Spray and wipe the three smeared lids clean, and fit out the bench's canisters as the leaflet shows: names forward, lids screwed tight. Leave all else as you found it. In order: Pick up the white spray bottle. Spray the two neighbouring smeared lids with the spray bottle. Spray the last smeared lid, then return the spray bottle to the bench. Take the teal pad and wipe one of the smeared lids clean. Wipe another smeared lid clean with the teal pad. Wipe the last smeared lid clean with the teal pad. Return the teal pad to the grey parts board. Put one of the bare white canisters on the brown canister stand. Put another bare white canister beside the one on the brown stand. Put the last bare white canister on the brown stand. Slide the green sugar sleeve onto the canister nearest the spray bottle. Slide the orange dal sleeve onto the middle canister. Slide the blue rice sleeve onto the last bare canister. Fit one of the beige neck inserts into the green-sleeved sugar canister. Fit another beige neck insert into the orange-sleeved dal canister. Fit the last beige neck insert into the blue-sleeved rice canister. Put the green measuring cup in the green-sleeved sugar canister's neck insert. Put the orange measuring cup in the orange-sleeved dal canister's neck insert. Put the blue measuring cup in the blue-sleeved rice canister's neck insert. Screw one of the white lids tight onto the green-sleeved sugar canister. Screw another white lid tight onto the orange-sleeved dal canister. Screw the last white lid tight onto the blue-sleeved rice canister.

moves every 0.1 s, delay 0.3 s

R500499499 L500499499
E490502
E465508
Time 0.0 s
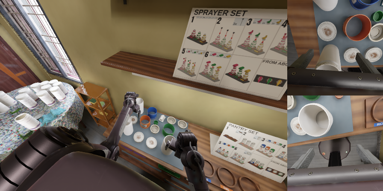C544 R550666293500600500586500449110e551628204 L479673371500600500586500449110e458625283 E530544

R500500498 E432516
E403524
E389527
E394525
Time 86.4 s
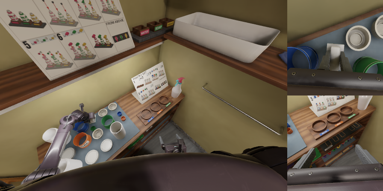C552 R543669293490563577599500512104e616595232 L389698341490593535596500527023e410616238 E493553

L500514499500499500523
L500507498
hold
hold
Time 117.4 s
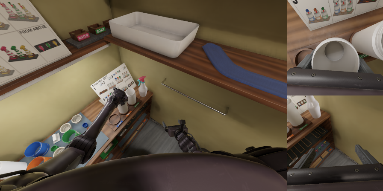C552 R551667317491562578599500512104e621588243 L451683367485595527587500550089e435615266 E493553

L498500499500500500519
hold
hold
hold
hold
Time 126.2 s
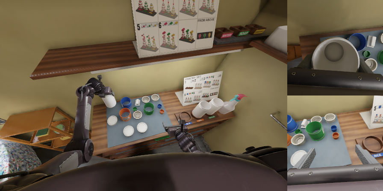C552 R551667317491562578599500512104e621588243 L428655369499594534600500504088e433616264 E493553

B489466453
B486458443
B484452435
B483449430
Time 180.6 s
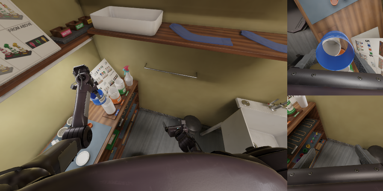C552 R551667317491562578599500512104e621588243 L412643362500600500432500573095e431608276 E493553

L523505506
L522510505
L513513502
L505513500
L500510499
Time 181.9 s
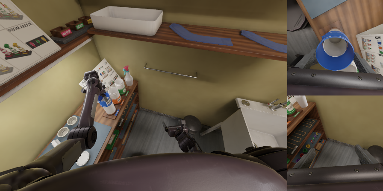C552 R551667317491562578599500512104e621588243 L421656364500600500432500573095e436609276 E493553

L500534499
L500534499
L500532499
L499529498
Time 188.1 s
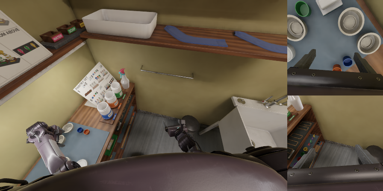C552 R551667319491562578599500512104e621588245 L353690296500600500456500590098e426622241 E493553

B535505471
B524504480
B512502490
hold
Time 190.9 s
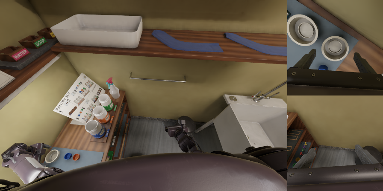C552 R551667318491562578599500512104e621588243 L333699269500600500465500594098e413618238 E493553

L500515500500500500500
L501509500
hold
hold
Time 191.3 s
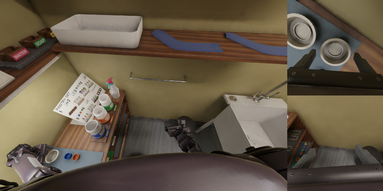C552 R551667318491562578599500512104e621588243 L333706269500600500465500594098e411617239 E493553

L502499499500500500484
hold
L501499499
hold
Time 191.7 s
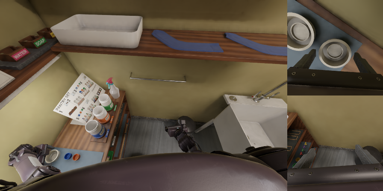C552 R551667318491562578599500512104e621588243 L333708269500600500465500594098e410616239 E493553

hold
hold
hold
hold
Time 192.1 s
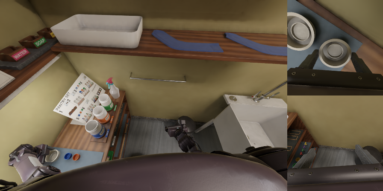C552 R551667318491562578599500512104e621588243 L333708269500600500465500594084e410616239 E493553

L501484500500500500497
L504469502500501500500
L514463510501502502500
L524463519501503503500
L530464526501504503500
L531466530501504502500
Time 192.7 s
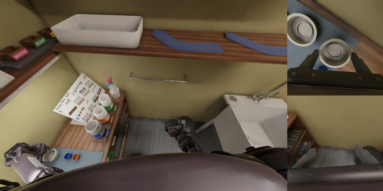C552 R551667318491562578599500512104e622588243 L334699270500600500466500594084e414618238 E493553

L531468532502504502500
L530469534502504502500
L531471535502504501500
L531472536502504501500
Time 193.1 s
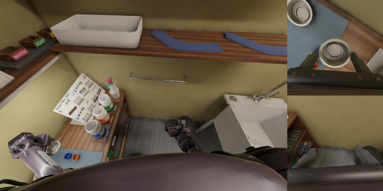C552 R551667318491562578599500511104e621588243 L346684282495600502471497596084e426623237 E493553

L530474537502504501500
L530476538502504500500
L530477539501504499500
L529478539501504499500
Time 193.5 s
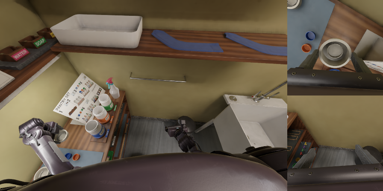C552 R551667318491562578599500511104e621588243 L360672298493600505477493597084e434624238 E493553

L528480540501504499500
L529481542501504499500
L529483542500504499500
L529485542499504499500
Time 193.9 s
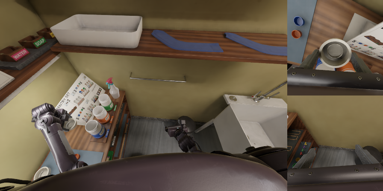C552 R551667318491562578599500512104e621588243 L373662315494600507483492598084e434624242 E493553

L528487543499504498500
L528488544499504498500
L528490544498504498500
L527493545498504498500
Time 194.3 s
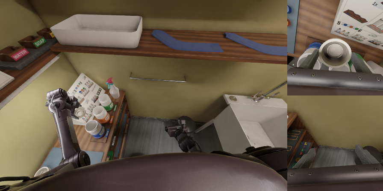C552 R551667317491562578599500512104e621588243 L386655334495600507489493599084e431621251 E493553

L526496546498505498500
L525500544498504499500
L521507536498503499500
L515512526499503499500
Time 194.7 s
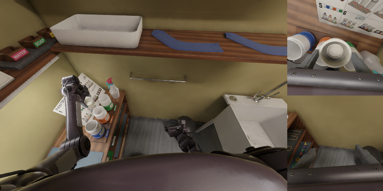C552 R551667317491562578599500512104e621588243 L398652354499600503495497600084e430614266 E493553

L507508513
L502502502
hold
hold
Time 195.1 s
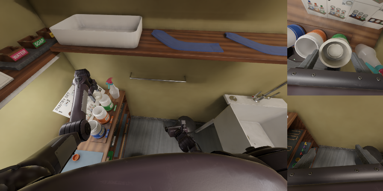C553 R551667317491562578599500512104e621588242 L406655369500600500500500600084e430603280 E493553

hold
hold
L499500500
L499500500
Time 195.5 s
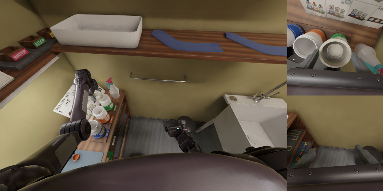C552 R551667317491562578599500512104e621588243 L406655369500600500500500600084e430603281 E493553

hold
hold
hold
hold
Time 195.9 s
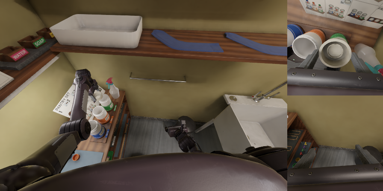C552 R551667317491562578599500512104e621588242 L406656369500600500500500600084e430602281 E493553

hold
hold
hold
L500499498
hold
L500499498
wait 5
L509500505
L518502511
L518506510
L512508506
L505508503500500500500
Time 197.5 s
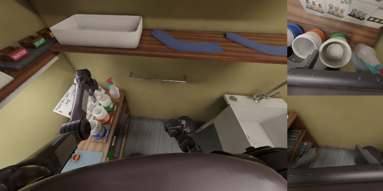C552 R551667317491562578599500512104e621588243 L408656370500600500500500600084e431602282 E493553

L501508500
L499509498
L500508498
L500508498
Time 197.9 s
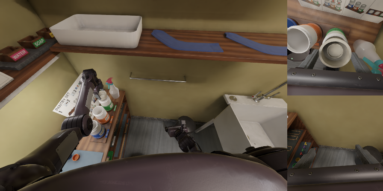C553 R551667317491562578599500512104e621588242 L413659374500600500500500600084e432599285 E493553

L500508498
L500508498
L499508499
L499509498
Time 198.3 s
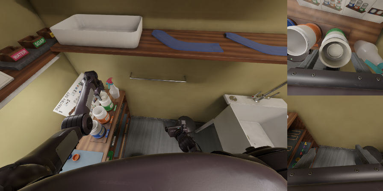C552 R551667317491562578599500512104e621588242 L413663374500600500500500600084e433598285 E493553

L500508498
L500504498
hold
hold
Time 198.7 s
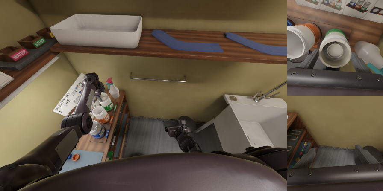C552 R551667317491562578599500512104e621588242 L413668374500600500500500600084e432598286 E493553

L500499498500500500513
hold
hold
hold
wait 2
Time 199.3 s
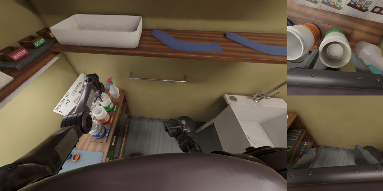C552 R551667317491562578599500512104e621588242 L413669374500600500500500600084e432597287 E493553

hold
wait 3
L499497498
L498485496
L495473493500499500503
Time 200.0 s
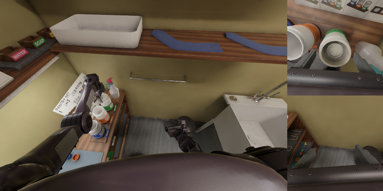C552 R551667317491562578599500512104e621588242 L413669374500600500500500600097e432597287 E493553

L487475482501498500500
L479483470501498500500
L473493460500497500500
L470500455500497500500
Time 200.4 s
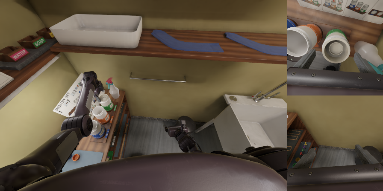C553 R551667317491562578599500512104e621588242 L412661372500600500499500600100e432600284 E493553

L469506453501497500500
L470507453501497501500
L471509453500497501500
L472510454500497500500
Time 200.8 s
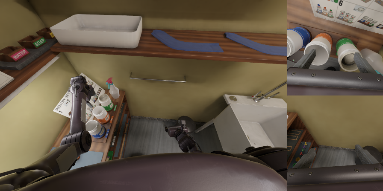C552 R551667317491562578599500512104e621588243 L400659355500600502495498600100e431611271 E493553

L472511455500496500500
L471512454500496501500
L471512454500497501500
L472513454499497501500
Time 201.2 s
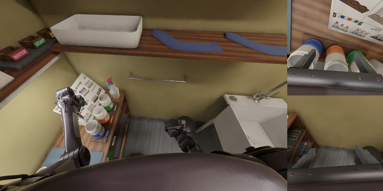C552 R551667317491562578599500512104e621588243 L387663336499600503490497599100e431619256 E493553

L473514454499497501500
L473514455500497500500
L473514455500497500500
L473515454499497500500
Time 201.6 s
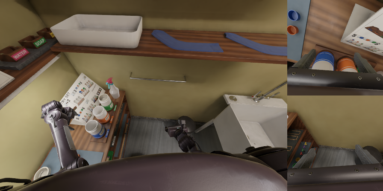C552 R551667317491562578599500512104e621588243 L374669316498600503485497599100e432623245 E493553

L473515454499497500500
L473515455499497500500
L473515455499496501500
L473516454499496500500
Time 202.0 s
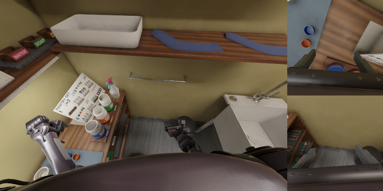C552 R551667317491562578599500512104e621588243 L362676296498600502480498598100e434624239 E493553

L473517455499497500500
L473517456499497500500e485498492
L474517455499497500500e482497490
L474518455500497499500e480496491
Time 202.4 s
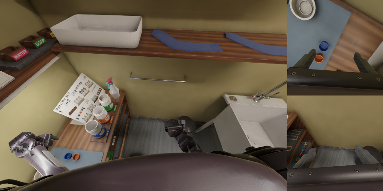C552 R551667318491562578599500512104e621588243 L350683276498600501475499597100e433624236 E493553

L475519456500497499500e479494491
L475519457500497500500
L479518463500497500500
L485516472
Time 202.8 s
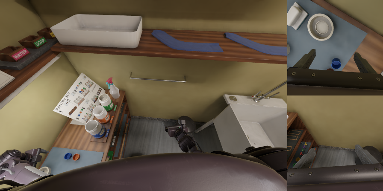C552 R551667318491562578599500512104e621588243 L338691257499600500471500596100e425623233 E493553

L492509484499499500500
hold
hold
hold
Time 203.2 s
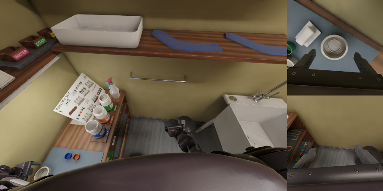C552 R551667318491562578599500512104e622588244 L330700243500600500468500595100e416620229 E493553

hold
hold
hold
hold
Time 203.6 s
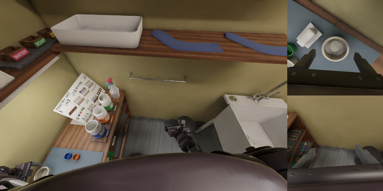C552 R551667318491562578599500512104e621588243 L330700243500600499467501595100e415619229 E493553

hold
L502508500
L502516500
L501518499501499500500
L500515499
L500509499
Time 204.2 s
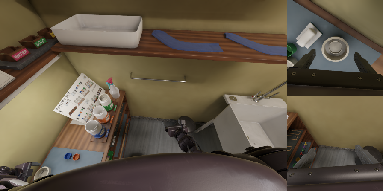C552 R551667318491562578599500512104e621588243 L330701243500600499467501595100e414619229 E493553

hold
hold
L501498500500500500483
hold
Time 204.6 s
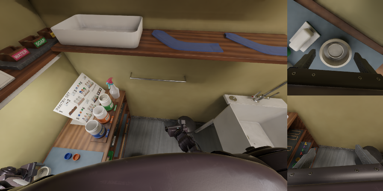C552 R551667318491562578599500512104e622588243 L330708243500600500467500594100e412618229 E493553

hold
hold
hold
hold
